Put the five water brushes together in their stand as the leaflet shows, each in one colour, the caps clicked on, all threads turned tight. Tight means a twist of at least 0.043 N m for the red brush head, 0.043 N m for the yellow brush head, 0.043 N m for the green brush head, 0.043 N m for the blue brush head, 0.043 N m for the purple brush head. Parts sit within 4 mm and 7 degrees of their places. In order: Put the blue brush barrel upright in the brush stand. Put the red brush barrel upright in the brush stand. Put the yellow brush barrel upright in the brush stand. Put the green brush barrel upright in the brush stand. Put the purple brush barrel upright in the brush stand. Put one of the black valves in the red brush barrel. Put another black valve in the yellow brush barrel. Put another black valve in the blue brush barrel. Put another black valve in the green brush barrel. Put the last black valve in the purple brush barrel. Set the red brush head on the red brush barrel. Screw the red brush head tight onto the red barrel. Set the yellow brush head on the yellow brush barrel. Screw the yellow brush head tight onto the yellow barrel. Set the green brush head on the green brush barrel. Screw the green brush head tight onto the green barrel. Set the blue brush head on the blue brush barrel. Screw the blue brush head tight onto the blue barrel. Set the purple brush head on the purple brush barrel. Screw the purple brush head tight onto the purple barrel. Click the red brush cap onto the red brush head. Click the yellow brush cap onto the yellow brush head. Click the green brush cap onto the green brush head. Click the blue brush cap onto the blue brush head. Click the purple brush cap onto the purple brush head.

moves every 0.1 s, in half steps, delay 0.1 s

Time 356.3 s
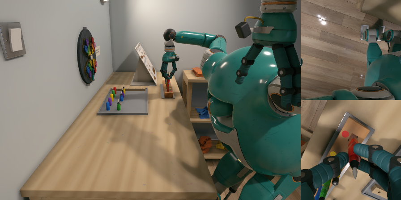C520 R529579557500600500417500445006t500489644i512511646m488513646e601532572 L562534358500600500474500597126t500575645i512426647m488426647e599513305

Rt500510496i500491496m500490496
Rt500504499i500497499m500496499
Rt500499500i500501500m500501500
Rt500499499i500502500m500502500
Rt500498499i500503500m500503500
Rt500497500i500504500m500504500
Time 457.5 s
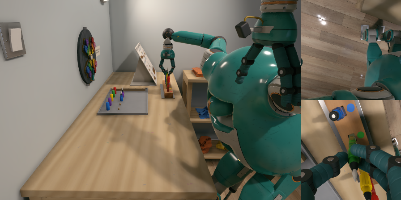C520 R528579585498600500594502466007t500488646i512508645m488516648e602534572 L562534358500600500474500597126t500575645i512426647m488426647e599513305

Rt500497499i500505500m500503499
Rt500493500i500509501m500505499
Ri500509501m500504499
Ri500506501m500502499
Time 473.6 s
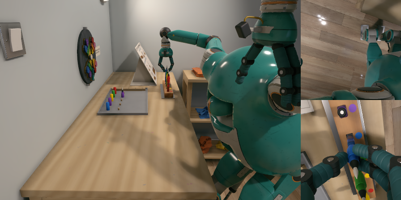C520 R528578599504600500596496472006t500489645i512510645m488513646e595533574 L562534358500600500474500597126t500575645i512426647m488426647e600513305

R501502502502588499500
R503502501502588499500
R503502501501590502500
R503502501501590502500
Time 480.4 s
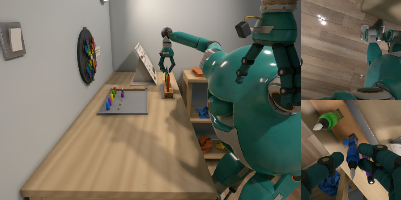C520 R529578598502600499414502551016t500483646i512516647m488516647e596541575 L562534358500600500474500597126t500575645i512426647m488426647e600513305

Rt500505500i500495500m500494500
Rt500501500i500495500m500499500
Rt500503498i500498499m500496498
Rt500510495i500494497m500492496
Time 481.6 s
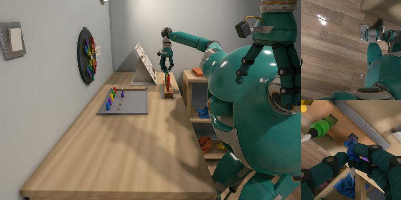C520 R529578598502600498438502579006t500488645i512511646m488511647e596540575 L562534358500600500474500597126t500575645i512426647m488426647e600513305

R498500501503610501500
R498500501500612500500
R498500501500612500500
R498500501503612501500
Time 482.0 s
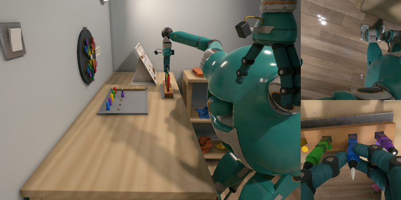C520 R529578598500600498515502599006t500488645i512511646m488511647e597539575 L562534358500600500474500597126t500575645i512426647m488426647e600513305

R498500501503612501500
R498500501503612501500
R499500503502612499500
R499500503502612499500
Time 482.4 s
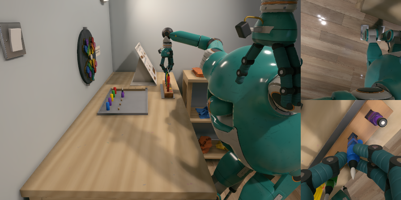C520 R528578598498600499583502556006t500488645i512511646m488511647e598537574 L562534358500600500474500597126t500575645i512426647m488426647e600513305

R499500503503612501500
R501500502503612501500
R501500502503610501500e502502499
R501502502502610499500e496510501
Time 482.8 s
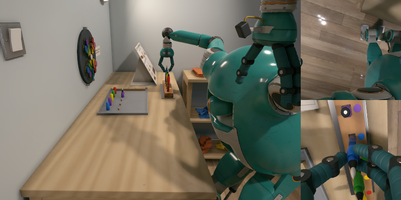C520 R528578599498600501597502476006t500488645i512511646m488511647e598534574 L562534358500600500474500597126t500575645i512426647m488426647e600513305

R501500502500612500500
R503500501501612502500
R503500501503612501500
R503500501502612499500
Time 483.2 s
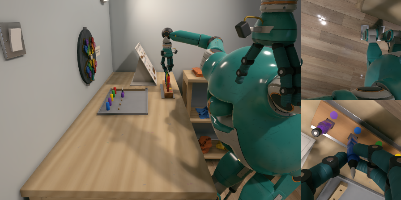C520 R529578599499600502549502413006t500488645i512511646m488511647e598534574 L562534358500600500474500597126t500575645i512426647m488426647e599513305

R502500499502610499500e494504502
R502500499502610499500e496522506
R502500499502612499500
R502502499502612499500
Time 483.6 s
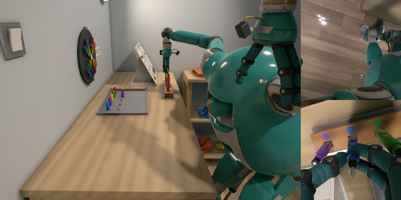C520 R529578599501600502469503405006t500488645i512511646m488511647e598535574 L562534358500600500474500597126t500575645i512426647m488426647e600513305

R502502499503612501500
R502500499503612501500
R502500499500600500500
R501500497500570500500
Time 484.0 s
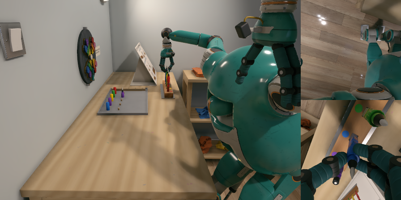C520 R530579599503600501409503459006t500488645i512511646m488511647e597533574 L562534358500600500474500597126t500575645i512426647m488426647e600513305

R499500498500538500500
R500500500500516500500
R500500500
hold
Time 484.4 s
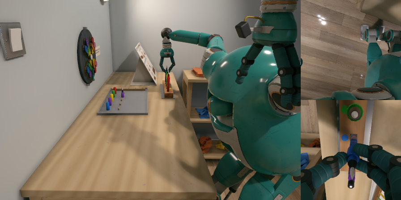C520 R530579599503600500400503493006t500488645i512511646m488511647e597531574 L562534358500600500474500597126t500575645i512426647m488426647e600513305

hold
Rt500509496i500493497m500492497
Rt500502500i500499500m500499500
Rt500499500i500501500m500501500
Rt500498500i500503500m500502500
Rt500497499i500504499m500503499
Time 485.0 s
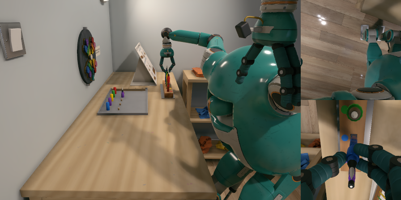C520 R530578599503600500400503493009t500486646i512512647m488512647e597531573 L562534358500600500474500597126t500575645i512426647m488426647e600513305

Rt500494500i500506500m500507500
Rt500494500i500507500m500508500
Rt500496500i500504501m500505500
Rm500501500
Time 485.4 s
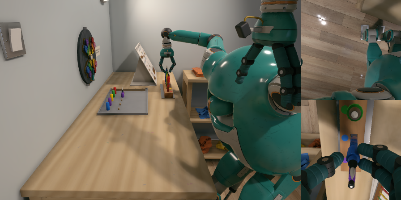C520 R530579599503600500400503493020t500481645i512518646m488518647e597531573 L562534358500600500474500597126t500575645i512426647m488426647e600513305

hold
R500498500500492500500
R500496500500474500500
R500492500500448500500
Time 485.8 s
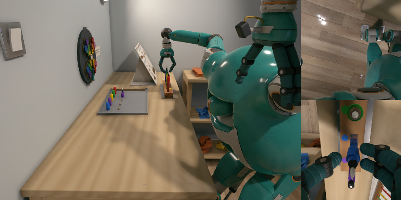C520 R530578599503600500400503491023t500479645i512520647m488520647e597531573 L562534358500600500474500597126t500575645i512426647m488426647e600513305

R498490501500418500500
R499490503500398500500
R499494503497390499500
R499498503497390499500
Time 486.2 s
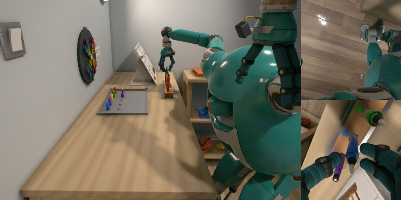C520 R529577599502600502420503440023t500479645i512520647m488520647e597532574 L562534358500600500474500597126t500575645i512426647m488426647e600513305

R498500501500390500500
R499500498500388500500
R497500499499388498500
R498500501499388498500e499520503
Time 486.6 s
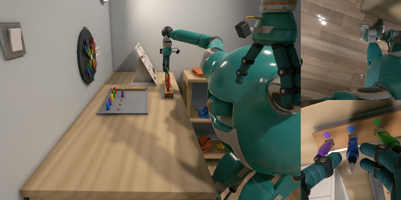C520 R529576599500600503490503401023t500479645i512520647m488520647e598535574 L562534358500600500474500597126t500575645i512426647m488426647e600513305

R498500501497390499500
R497500499498390501500
R499498498498388501500
R499498498500388500500
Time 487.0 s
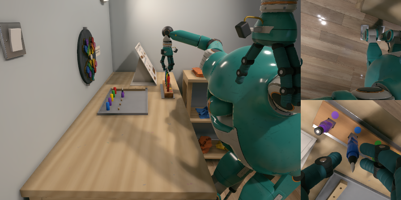C520 R529576599498600502566503425023t500479645i512520647m488520647e597538574 L562534358500600500474500597126t500575645i512426647m488426647e600513305

R499500498499388498500
R499500496499388498500
R499500496497388499500
R499500498498388501500
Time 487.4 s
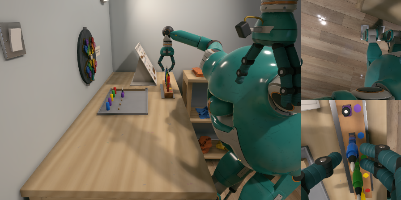C520 R528576598498600501600502498023t500479645i512520647m488520647e597540575 L562534358500600500474500597126t500575645i512426647m488426647e600513305

R502500499498390501500
R502500499500390500500e501486497
R501500497499388498500
R501500497499388498500
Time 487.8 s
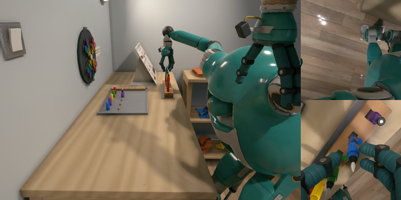C520 R529576598498600498569503572023t500479645i512520647m488520647e597540575 L562534358500600500474500597126t500575645i512426647m488426647e600513305

R502500499498388501500
R503500501498388501500
R503500501499388498500
R503502501499388498500
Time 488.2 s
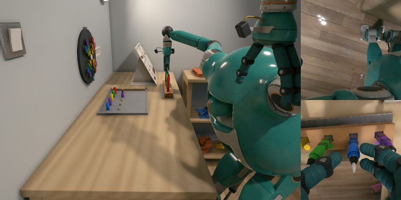C520 R529576598500600498493502600023t500479645i512520647m488520647e596540575 L562534358500600500475500597126t500575645i512426647m488426647e599513305

R503508501499388498500
R503512501498402501500
R500510500498432501500
R500506500500462500500
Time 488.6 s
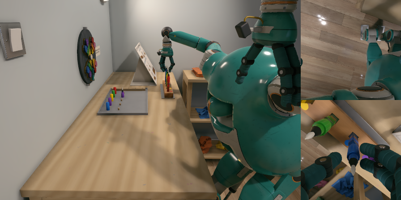C520 R530578598502600499424502565023t500479645i512520647m488520647e596541575 L562534358500600500474500597126t500575645i512426647m488426647e599513305

R500502500500482500500
hold
hold
Rt500502500i500497500m500497500
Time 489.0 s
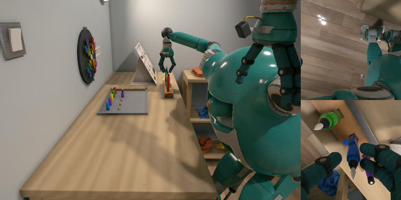C520 R530578598502600499414502550023t500479645i512520647m488520647e596542575 L562534358500600500474500597126t500575645i512426647m488426647e599513305

Rt500504500i500494500m500494500
hold
Rt500504501i500494500m500494500
Rt500504501i500494500m500494500
Rt500505500i500494500m500494500
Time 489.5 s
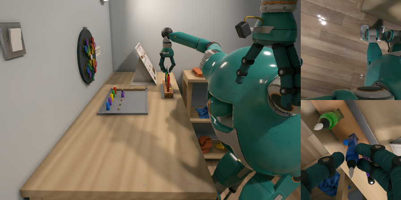C520 R530578598502600499414502550014t500483645i512514647m488514647e596542575 L562534358500600500474500597126t500575645i512426647m488426647e599513305

Rt500501499i500494499m500499499
Rt500504498i500497498m500496498
Rt500511496i500494497m500492497
Rt500514494i500492496m500490496
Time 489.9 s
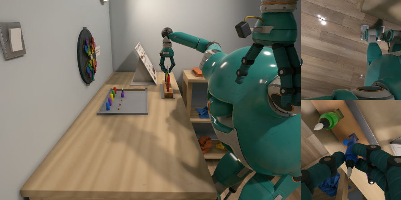C520 R530578598502600499414502550010t500484646i512510647m488511647e596542575 L562534358500600500474500597126t500575645i512426647m488426647e599513305

R500500500500502500500t500513495
R500500500502516499500
R500500500502538499500
R499500498500568500500m500490496
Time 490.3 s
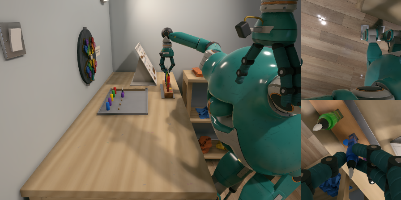C520 R530578598502600499416502554007t500486645i512510646m488511647e596542575 L562534358500600500474500597126t500575645i512426647m488426647e599513305

R497500499500594500500
R498500501503606501500t500512495i500491496
R500500500503610501500t500514494i500490496m500488495
R499500498503612501500t500515493i500489495m500487494
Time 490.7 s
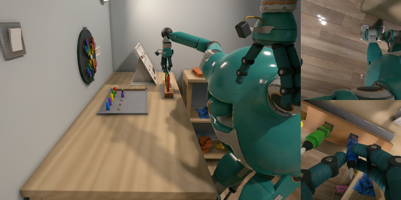C520 R529578598501600498464502593007t500486645i512509646m488511647e596541575 L562534358500600500474500597126t500575645i512426647m488426647e599513305

R497500499501612502500t500516493i500488495
R498500501501612502500
R499500503502612499500
R499500503502610499500
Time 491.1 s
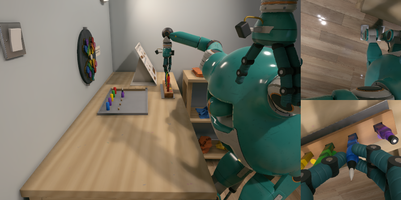C520 R529578598499600498545502589006t500487645i512509646m488510647e597539574 L562534358500600500474500597126t500575645i512426647m488426647e599513305

R498502501503610501500
R499502503503612501500
R499500503501612502500
R499500503501612502500
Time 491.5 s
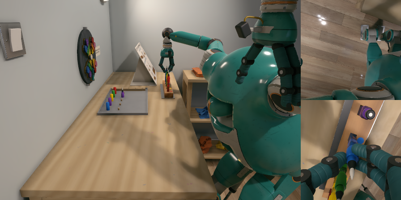C520 R529579598498600500596501528006t500487645i512509646m488510647e598537574 L562534358500600500474500597126t500575645i512426647m488426647e599513305

R501500502502612499500
R501500502502612499500
R501500502503612501500e500494500
R503500501503612501500
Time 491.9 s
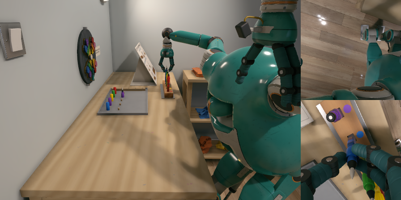C520 R528579599499600502585502448006t500487645i512509646m488511647e598534574 L562534358500600500474500597126t500575645i512426647m488426647e599513305

R503500501501612502500
R503500501500610500500e496504501
R503500501502610499500e493516505
R500500500503612501500
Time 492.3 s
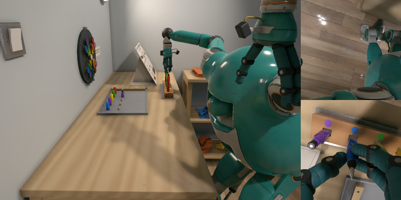C520 R529579599500600502520502402006t500487645i512509646m488510646e598534574 L562534358500600500474500597126t500575645i512426647m488426647e600513305

R502500499503612501500
R504500499502612499500
R502500499500612500500
R501500497501612502500
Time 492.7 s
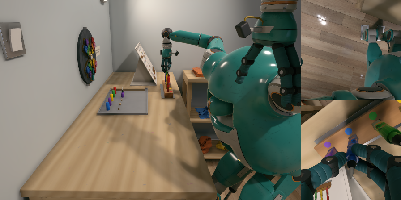C520 R530579599502600502441503419006t500487645i512509646m488510646e598533574 L562534358500600500475500597126t500575645i512426647m488426647e600513305

R501500497503610501500
R501500497502584499500
R500500500500552500500
R500500500500526500500
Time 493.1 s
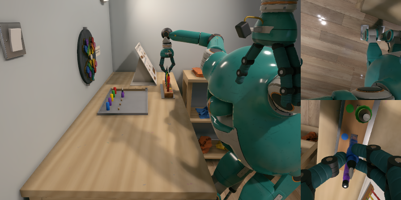C520 R530579598503600501402503481006t500487645i512509646m488510646e598530573 L562534358500600500474500597126t500575645i512426647m488426647e600513305

hold
hold
R500500500500500500500t500513494i500490496m500489495
Rt500506498i500496498m500495498
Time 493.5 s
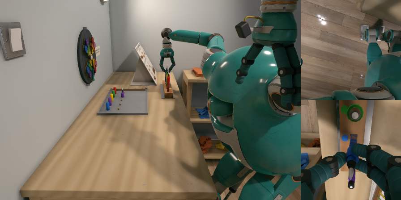C520 R530579598503600500400503493006t500487645i512509646m488510646e598530573 L562534358500600500474500597126t500575645i512426647m488426647e600513305

Rt500499500i500501500m500501500
Rt500498500i500502500m500502500
Rt500497500i500503500m500503500
Rt500497500i500504500m500504500
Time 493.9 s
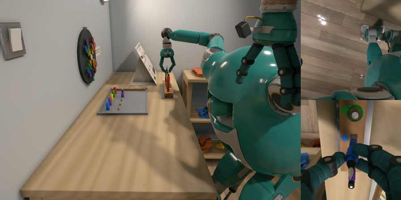C520 R530579598503600500400503493011t500484646i512511647m488513647e598530573 L562534358500600500474500597126t500575645i512426647m488426647e600513305

Rt500494500i500509500m500507500
Rt500496500i500507500
hold
Rm500501500
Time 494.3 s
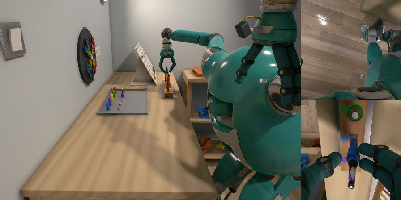C520 R530579598503600500400503493023t500479646i512519646m488519647e598530573 L562534358500600500474500597126t500575645i512426647m488426647e600513305

hold
R500498500500484500500
R500494500500462500500
R501490502498434501500
R501488502498406501500
